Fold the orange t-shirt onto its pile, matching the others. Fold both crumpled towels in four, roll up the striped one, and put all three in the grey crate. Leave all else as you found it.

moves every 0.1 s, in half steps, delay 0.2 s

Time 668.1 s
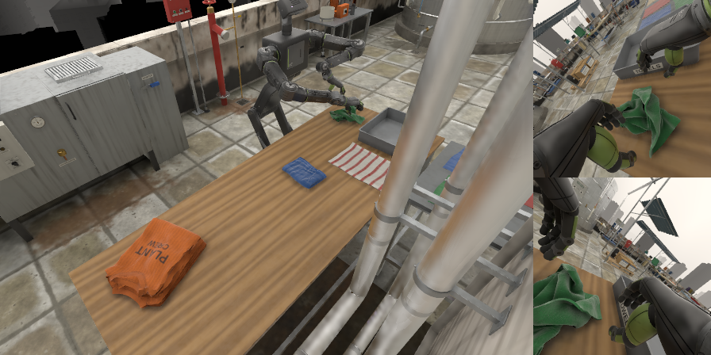C543 R633747671536591520582459540043t515518624i521576625m504576625r488577622l472578609e524697637 L608744708500600500400500507052t515487624i521420625m504420626r487419622l473417609e641680752

R527540521503476492500m500499500 L482534496500478500500e480512463
R517526517501484493500t500499500 L489522497500484500500e489504477
R507510510 L493510499
hold
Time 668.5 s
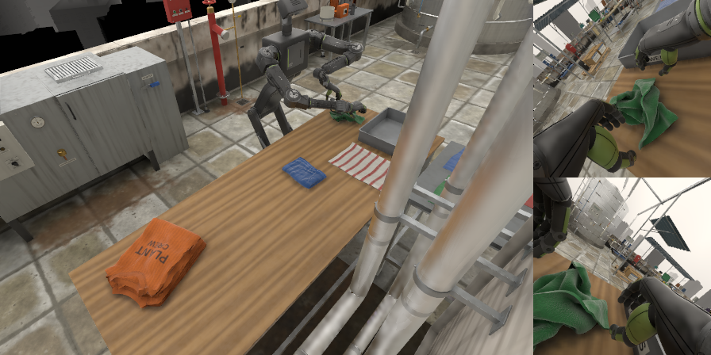C543 R639755675538588528571452552041t515519624i521574625m504575625r488575622l472577609e532711649 L604751706500600500401500489051t515486624i521420625m504421626r488420622l473418609e637683744

hold
hold
hold
hold
L501498501
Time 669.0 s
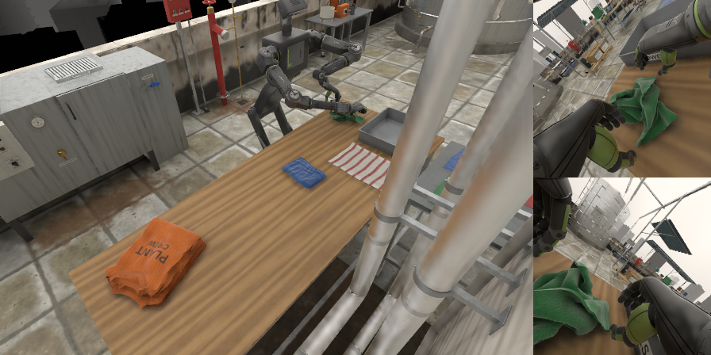C543 R639756676539588528571452552040t515519624i521575625m504575625r488575622l472577609e532711650 L604751706500600500401500489051t515486624i521420625m504421626r488420622l473418609e637683744

hold
L500498500
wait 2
R500504500 L497502500e499494496
R501510499 L497510500e499490493
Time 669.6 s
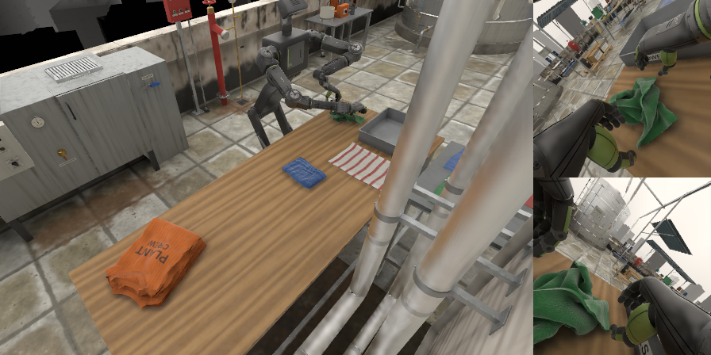C543 R640756676539588528571452552040t515519624i521575625m504575625r488575622l472577609e532711650 L604751706500600500401500489051t515486624i521420625m504421626r488420622l473418609e637683744

R501516499 L499516499e494496492
R504518499 L499520499e494500492
R506520500 L497524497e494504492
R506522503 L497524497
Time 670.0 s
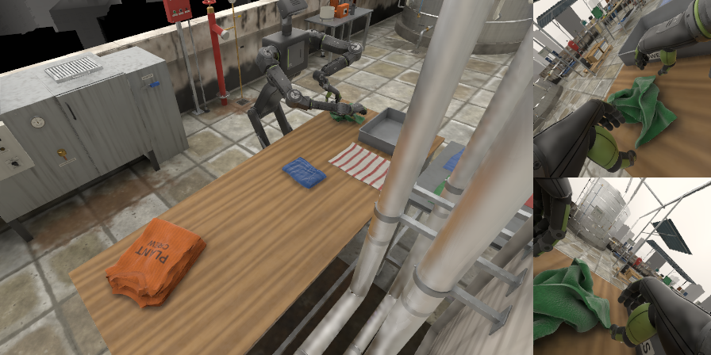C543 R640759675539588528571452552040t515519624i521575625m504575625r488575622l472577609e534712652 L604754706500600500401500489051t515486624i521420625m504421626r488420622l473418609e636682742

R506518503 L497524500
R507516504 L497524500
R508516506 L499524499
R508516506 L499524499r500501500
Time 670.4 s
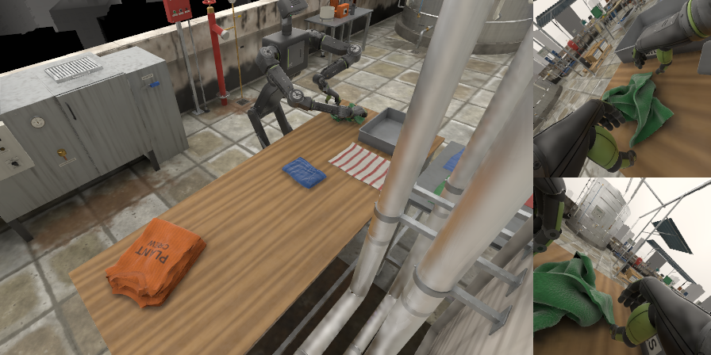C543 R642764675539588528571452552040t515519624i521575625m504575625r488575622l472577609e537714656 L604760705500600500401500489051t515486624i521420625m504421626r488420622l473418609e635685741

R510516507 L499524501t500495500i500503500m500502500
R511514511 L499524501t500499500i500501500m500501500r500502500l500501500
R513508516 L499520501t500494500i500503500m500502500
R516502516 L497512500t500499500i500501500m500501500l500502500
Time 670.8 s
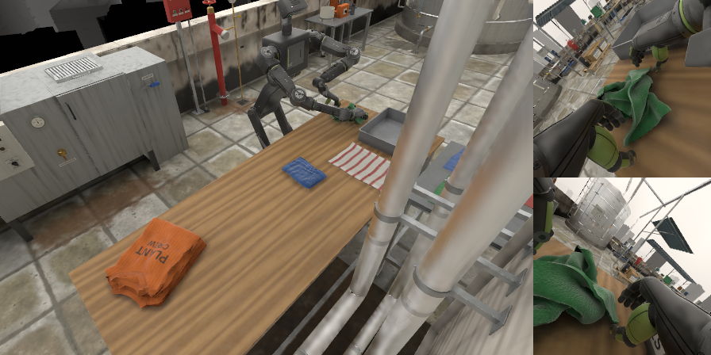C543 R645768676539588528571452552040t515519624i521575625m504575625r488575622l472577609e542715662 L604766705500600500401500489047t515484624i521422625m504422626r488421622l473418609e634689741

R517498517t500499500 L497506500t500501500
R517498517e531482525 L499504501t500502500r500501500
R511498514 L499502501t500501500
R507498510
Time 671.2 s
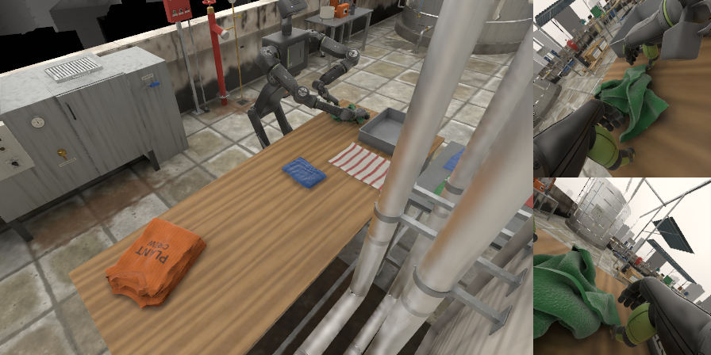C543 R649769680539588529571452552040t515520624i521575625m504575625r488575622l472577609e548712667 L604769705500600500401500489045t515483624i521423625m504423626r488422622l473420609e634690741

R503498508
hold
hold
Rt500498500
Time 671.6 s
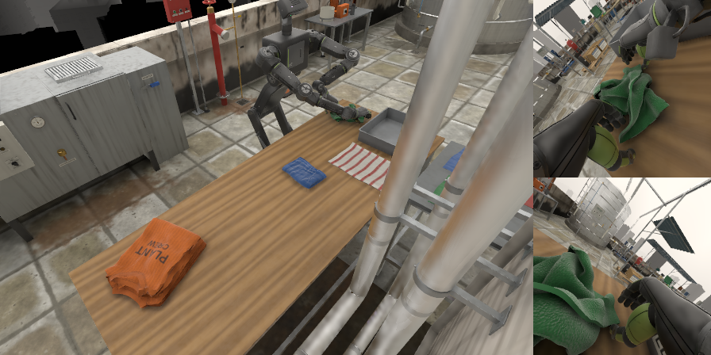C543 R651769682538588528571452552040t515520624i521575625m504575625r488575622l472577609e550711669 L604769705500600500401500489046t515483624i521423625m504423626r488422622l473420609e634690741

hold
Lt500497500i500502500m500501500r500501500l500501500
R492498503499498501500 Lt500492499i500504499m500502499
R489498506497498503500t500503500i500498500m500499500r500494500l500494500 Lt500496500i500502500r500503500l500503500
R489500506497498503500t501500500i500499500r500499500l500499500 Lt501487498i500507499m500505499
R490500507496498504500t501502500i500499500r500495500l500495500 Lt500501500i500500501m500500501r500504500l500504500
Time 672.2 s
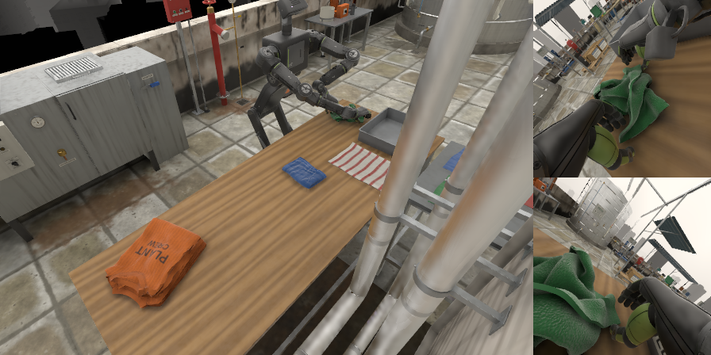C543 R650769682537589528571454553039t515520624i521574625m504574625r488574622l472576609e549711668 L604769705500600500401500489038t515478624i521426625m504424625r488424622l473422609e634690741

R490498507496498504500t501498500r500502500l500502500 Lt500492498i500504499m500502500
R492498506497498506500t501501500i500498500m500499500r500496500l500496500 Lt499502501i500503500m500504500r500505500l500505500
R496500504496498507500t500498501i500499500r500502500l500502500 Li500503500m500505500
R501500507494498506500t500501500i500499500r500496500l500497500 Lt500500501i500502500m500504500r500505500l500505500
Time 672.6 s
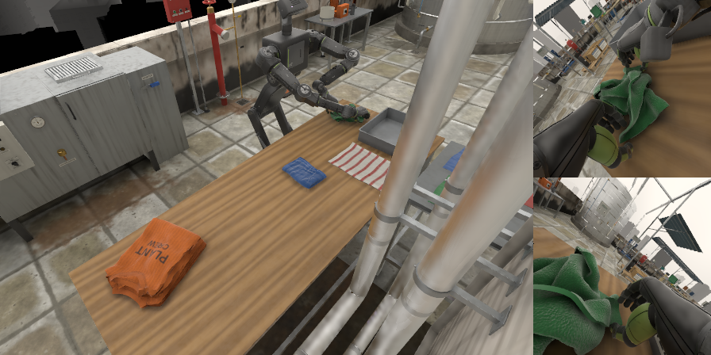C543 R649769683534590526572457555036t515522624i521573625m504574625r488572622l472574609e548712666 L604769705500600500401500489029t515472623i521429625m504427625r488428622l473426609e634690741

R503500508494498506500t501506499i500497499m500498499l500497500 Li500503500m500504500
R504500510496496504500t501509498i500495499m500497499 Lt500497500i500503500m500504500r500504500l500504500
R504498510497498503500t501508498i500495499r500498500 Lt500498500i500503500m500504500
R501496507499500501500t499494501i500502501m500500501r500504500l501504500 Lt500495499i500501500m500501500r500504500l500504500
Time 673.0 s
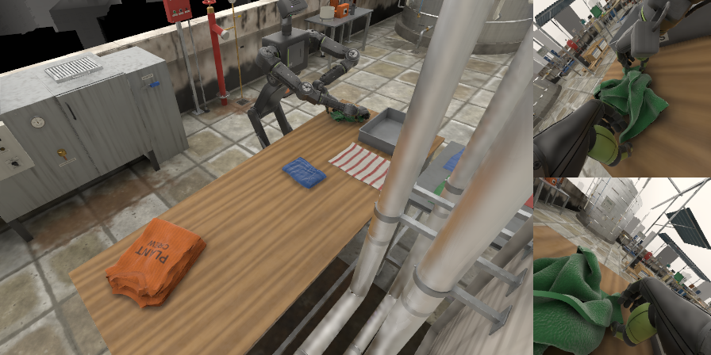C543 R650770684529593523572463558030t515526623i521570625m504572625r488568622l472570609e550709668 L604769705500600500401500489025t515473624i521433625m504433625r488433622l473431609e634690741

R497496503499500501500t499492502 Lt501487497i500505499m500502499r500504500l500504500
Lt500498499i500501500m500501500
Rt500496501l500501500 Lt501493498i500504499m500503499r500502499l500502500
Rt500496501 Lt499507502i500499501m500500501r500497500l500497500
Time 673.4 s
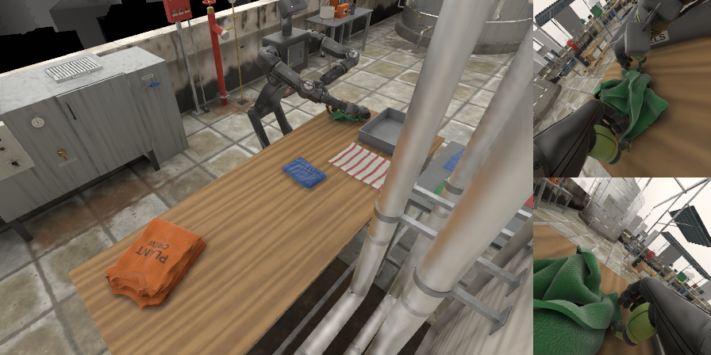C543 R651770685527594522573465559031t515525624i521571625m504571625r488572622l473573609e553708671 L604769705500600500401500489012t516464622i521437624m504436624r488438622l472436609e634690741

Lr500496500
Rt500495501 Li500498501r500497500
L497500500
hold
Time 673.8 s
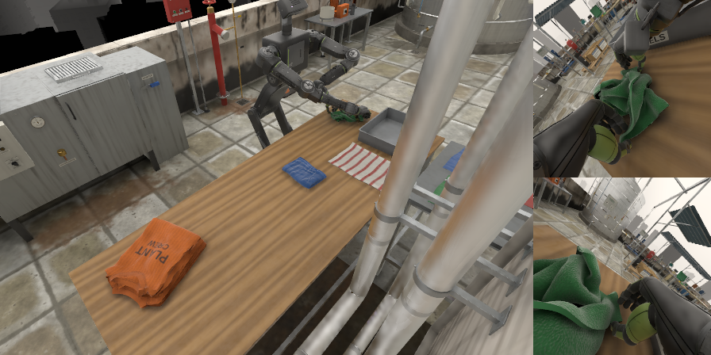C543 R651770685527594522573465559032t515524624i521571625m504571625r488572622l473574609e553708671 L604769705500600500401500489018t515469624i521436625m504436625r488436622l472434609e634690741

Rt500495501
Rt500494501
hold
Rt499494500 Lt500499500i500501500r500504500l500504500
R492498497 Lt501493498i500503499m500502499r500506500l500506500
R489498494t499493500i500501500l500501500 Lt500495500i500505500m500505500r500504500l500504500
R486496489 Lr500505500l500505500
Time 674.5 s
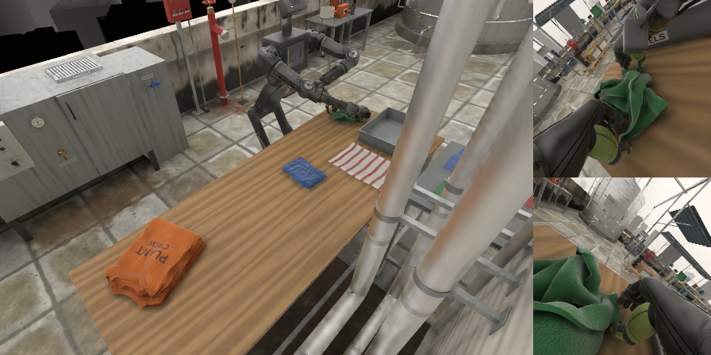C543 R651770685527594522573465559033t515523624i521571625m504571625r488572622l473574609e553708671 L604769705500600500401500489019t515470624i521436625m504436625r488436622l472434609e634691741

R484494487m500501500r500501500 Lt500499501i500504500m500504500r500505500l500505500
R483490489e487496473 Lt500497500i500505500m500505500r500505500l500505500
R484488490i500501500m500501500r500501500l500501500 Lt500496500i500505500m500505500r500505500l500505500
R486486492t501501500 Lt500495500i500505500m500505500r500505500l500505500
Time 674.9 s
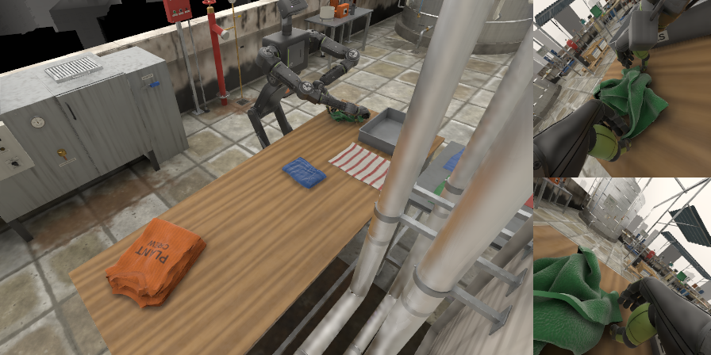C543 R648769683527594522573465559039t514518624i521572625m504572625r488572622l473574609e549708665 L604769705500600500401500489008t515465624i521442625m504441625r488444622l472442609e634690741

R487484493t501503500m500501500r500501500l500501500 Lt500496500i500506500m500505500r500505500l500505500
R489482492 Lt500494500i500506500m500506500r500505500l500505500
R489482494i500501500m500501500l500501500 Lt500492499i500508498m500506499
R489482494 Lt500494498i500505498m500503498
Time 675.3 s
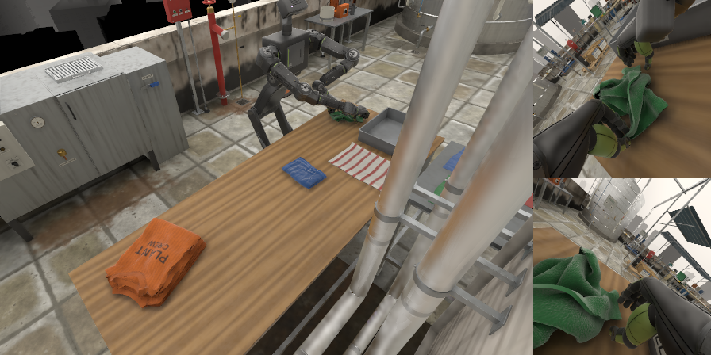C543 R646767681527594522573465559040t515518624i521573626m504573625r488573622l473575609e547707661 L604769705500600500401500489002t515463625i521446626m504446626r488449622l472448609e634690741

R487482493m500501500r500501500l500501500 Lt502482494i499512496m500506497
R489480494 Lt503470487i498517493m501509495
R490478496i500501500 Lt504462482i497520491m501511494
R493480499
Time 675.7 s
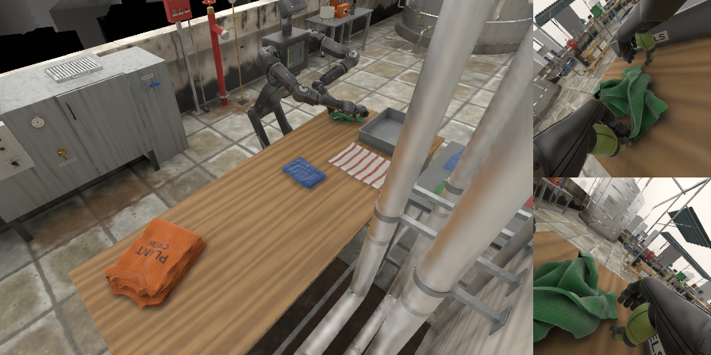C543 R644764679527594522573465559039t515520624i521574626m504574625r488574622l473576609e543706656 L604769705500600500401500489000t515464626i522448626m504448626r488453622l472451609e634690741

R494486497
R496492499
R497494503 Lt504464483
hold
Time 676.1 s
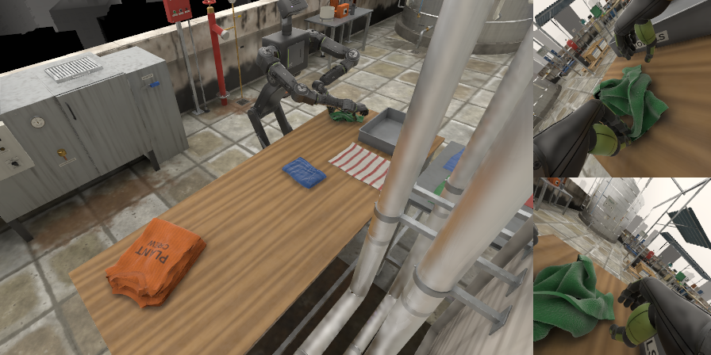C543 R643761678527594522573465559040t515520624i521575626m504574626r488574622l472576609e542705654 L604769705500600500401500489000t515462625i523448626m504448626r488453622l472451609e634690741

hold
R487488493503502497500 L501486499501502499500
R475478486504506496500 L506472494500506497500e504474496
R460466477504510493500 L511458491500508494500
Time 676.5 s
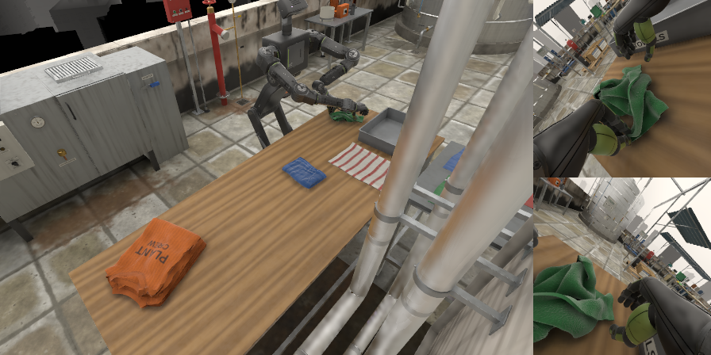C543 R643760678527594522573465559040t515520624i521575626m504574626r488574622l472576609e540705652 L604769705500600500401500489000t515462625i523448626m504448626r488453622l472451609e634690741

R453458473507514490500e432486444 L514450489500512494500
R450456470507514490500 L517444489501512493500
R453456473507514490500 L518442490500512492500
R459460476508516491500 L518442490499514490500
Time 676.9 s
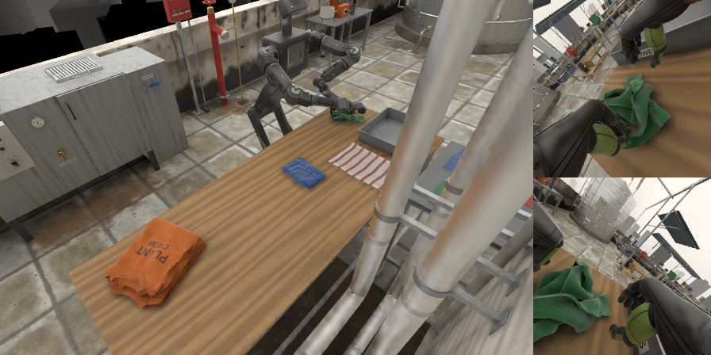C543 R635753673535591523575458551040t515520624i521575626m504574626r488575622l472576609e526702640 L607760703504600500400504496000t515462625i523448626m504448626r488453622l472451609e636681741

R462462479511518491500 L518442490499514490500e508450506
R465464482513518493500 L518440490499512487500e506450503
R466464480516520493500 L518438490497512486500
R469462480516522493500 L518438490496514484500
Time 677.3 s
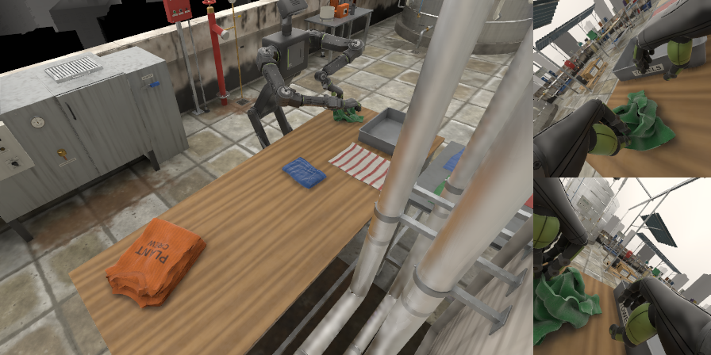C543 R627745668543587524577451540040t515520624i521575626m504574626r488575622l472576609e516700635 L611749700510599499401510505000t515462625i523448626m504449626r488453622l472451609e637674742

R469470483517522494500 L518442490496512484500
R472466483517520494500 L520438491496512484500e497450508
R472466483517520494500 L520436491496514484500e492434509
R473466484516522493500 L518436493496514484500e492426511
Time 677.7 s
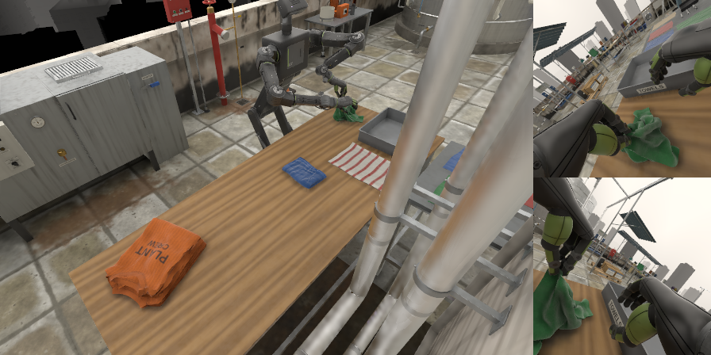C543 R620737664551582527580443521040t515520624i521575626m504574626r488575622l472576609e505696631 L616736698521598495403521514000t515462625i523448626m504449626r488453622l472451609e638665744

R475466486514522494500 L520434491496512484500e492436514
R476470487514522494500 L518436490497512486500e494450520
R477474489517522494500 L518436490499512484500e497460523
R477474489517522494500 L517434491496512484500e497458525
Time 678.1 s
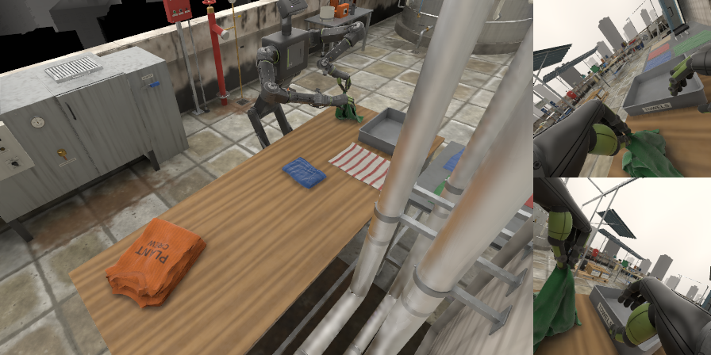C543 R614729659560575527578438498040t515520624i521575626m504574626r488575622l472576609e497685627 L621720695532594489409534523000t515461625i523448626m504449626r488453622l472451609e636648747

R477474489516522493500 L516434493496512484500e496458527
R476476490514520494500 L516436493496514484500e494460531
R477480492516520496500t500499500r500501500l500501500 L513436490496514484500
R479482493517520494500 L511436491496512484500
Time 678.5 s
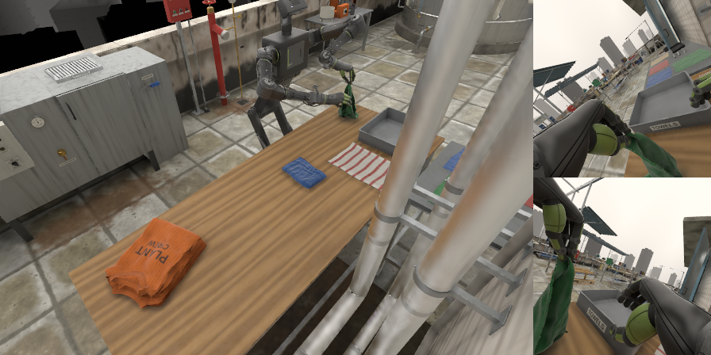C543 R610724656568569526573436477040t515520624i521575626m504574626r488575622l472576609e491682626 L626706692542589483416545531000t515461625i523448626m504449626r488453622l472451609e635638754

R479484493518518493500m500501500 L511436491493510484500
R479484493518518493500 L510436493491508486500e493470527
R480486492518516493500t500499500i500501500m500501500r500501500l500501500 L510434493491508486500e490470527
R480486494520516491500 L507434493491508486500e492474528
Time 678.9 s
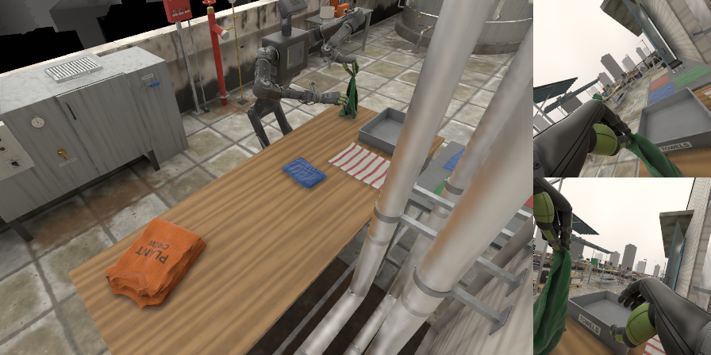C543 R605720654574562524566438458041t515519624i521575626m504575626r488575622l472577609e486682626 L629692689550583476425555536000t515461625i523448626m504449626r488453622l472451609e633632760

R480486494520516491500t500499500i500501500m500501500l500501500 L507436493490506487500e493478527
R480484494518514493500t500499500i500501500l500501500 L508436494490506487500e493480527
R480486494520514494500t500499500i500501500m500501500r500501500l500501500 L510434493491508486500e494480528
R482488496521516493500t500499500l500501500 L510434493491508486500e494482528
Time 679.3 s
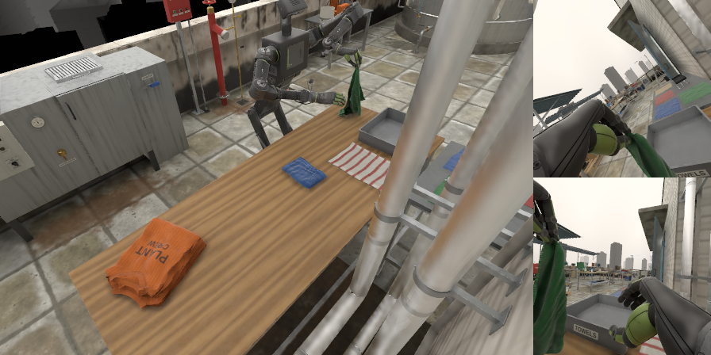C543 R602717652580555524557441443042t515518624i521575626m504575626r488576622l472578609e483684627 L631679687556577469432564536000t515461625i523448626m504449626r488453622l472451609e632627765

R482488496520516491500t500499500i500501500m500501500r500502500l500501500 L508436494491506486500e493484527
R482488499520514491500t500499500r500501500 L506436494490506484500e494486525
R482490499518514493500t500498500i500501500m500501500r500501500l500501500 L506434494489508486500e494488528
R483490497518516493500i500501500 L506432494490508487500e494488528
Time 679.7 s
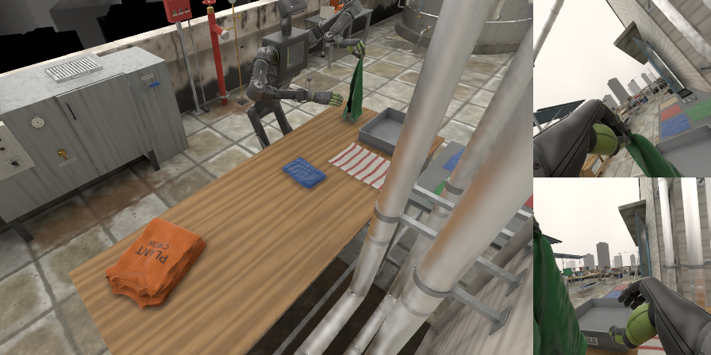C543 R597714650586546522546449427045t515517624i521577626m504577626r487578622l472579609e478686628 L633664685562568461442574535000t515461625i523448626m504449626r488453622l472451609e630622772

R484492499520516491500i500501500m500501500r500501500l500502500 L507434496491508486500e494490525
R483494500521516493500i500501500 L507434496491508486500e496492524
R483494500520516494500t500499500i500501500m500502500r500501500 L504434496491506486500e496494521
R484494501518516493500i500501500 L504432496490506487500e494494520
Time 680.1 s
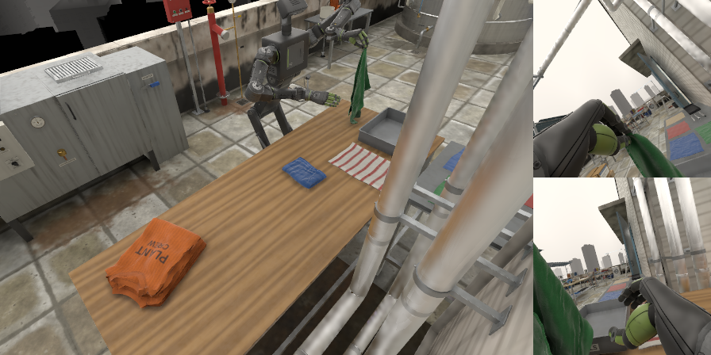C543 R594712649590539519535458417047t515516624i521578626m504578626r487578622l472580610e477688628 L635650683566559453451581533000t515461625i523448626m504449626r488453622l472451609e629620777

R486496503518514493500i500501500r500501500 L503436497490508487500e496494521
R489498503516512493500 L501448499491506489500e497496517
R493498501510508496500 L501464499494504492500e497498508
R496498501506504497500 L500478500
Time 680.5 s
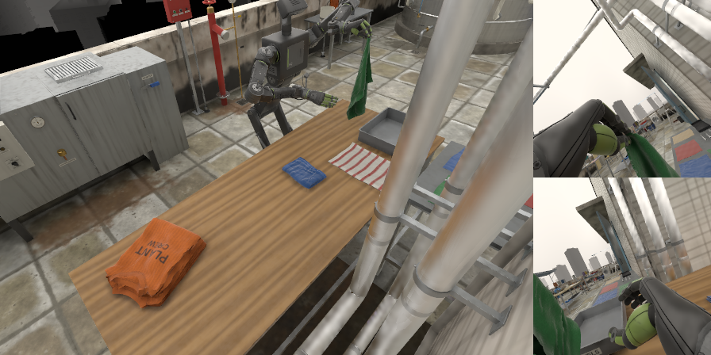C543 R591712649594532513523470408049t514515624i521579626m504579626r487579622l472581610e477690629 L636636681568549446461587530000t514461625i523449626m504449626r488453622l472451609e628619782

hold
hold
hold
hold
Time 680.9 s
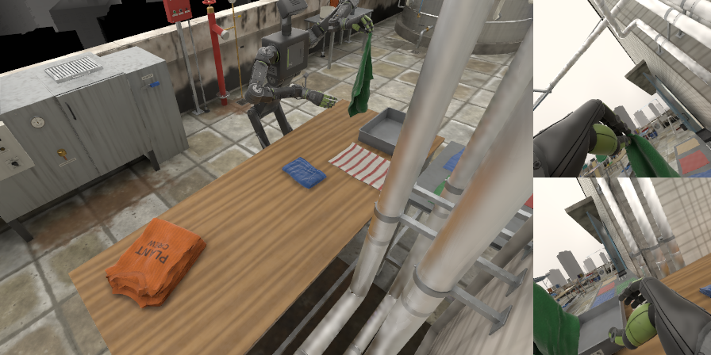C543 R590711649595529511519475405049t514515624i521579626m504579626r487579622l472581610e477692629 L636631681569546444465589529000t514461625i523449626m504449626r488453622l472451609e627618783

R500498503
R501498504 L500500506
R501498504
hold
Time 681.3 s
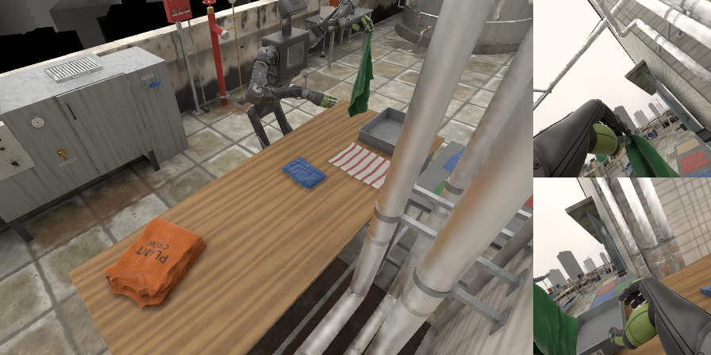C543 R590711649595529511519474405049t514515624i521579626m504579626r487579622l472581610e477692629 L636631681569545444465589529000t514461625i523449626m504449626r488453622l472451609e627618783

hold
hold
hold
hold
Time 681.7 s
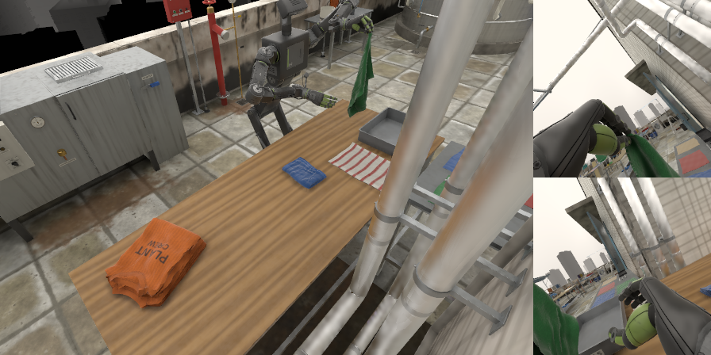C543 R590711649595529511519474405049t514515624i521579626m504579626r487579622l472581610e478692629 L637631681569546444465589529000t514461625i523449626m504449626r488453622l472451609e627618784

hold
hold
hold
hold
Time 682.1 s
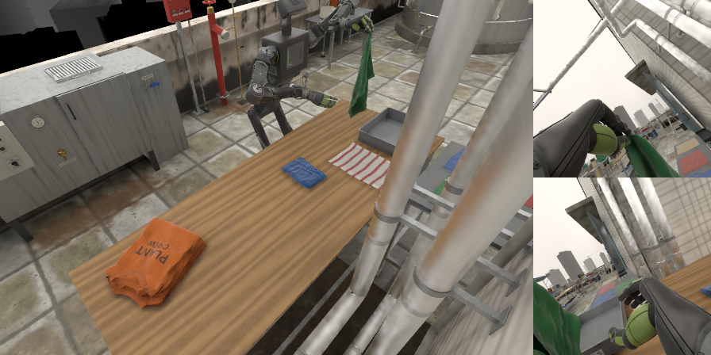C543 R590711649595529511519474405049t514515624i521579626m504579626r487579622l472581610e478692629 L636631681569546444465589529000t514461625i523449626m504449626r488453622l472451609e627618784

hold
hold
hold
hold
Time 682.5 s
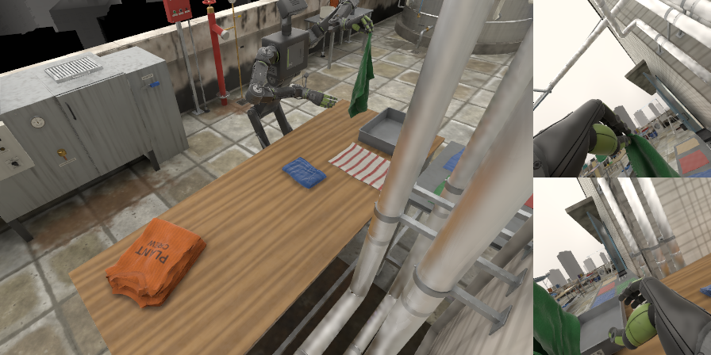C543 R590711649595529511519474405049t514515624i521579626m504579626r487579622l472581610e478692629 L636631681569546444465589529000t514461625i523449626m504449626r488453622l472451609e627618784

hold
hold
hold
hold
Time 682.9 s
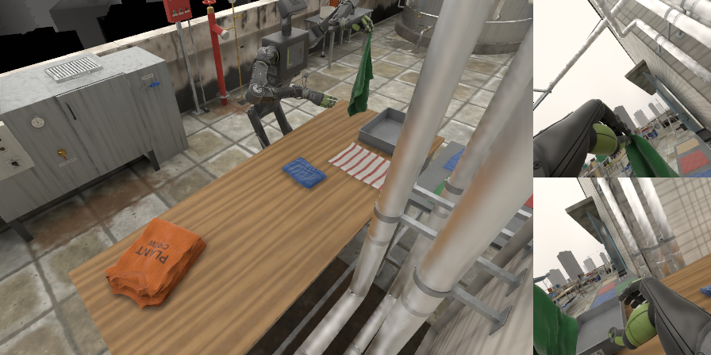C543 R590711649595529511519474405049t514515624i521579626m504579626r487579622l472581610e478692629 L636631681569546444465589529000t514461625i523449626m504449626r488453622l472451609e627618784

hold
hold
hold
hold
